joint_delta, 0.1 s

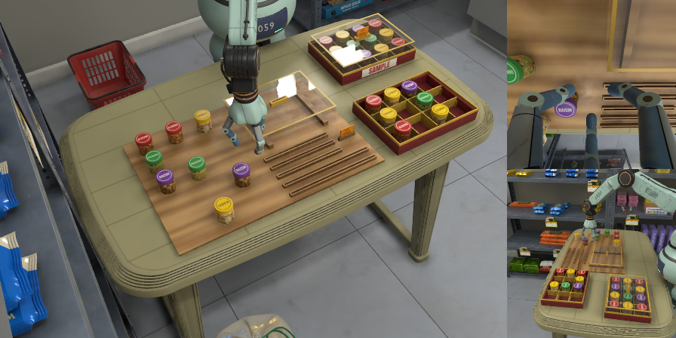R joints 30 53 73 6 47 -94, 513 -307 95, 0 1 -100, 50 87 1, 56, tips 0 -36 147, 32 18 147, -31 18 147. Torso joints 274. Base. Camera 1420 -711 1048, -62 28 -73, 47 88 -6

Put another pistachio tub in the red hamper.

R544527448501527458499t500500500i500500500m500500500 B500500500
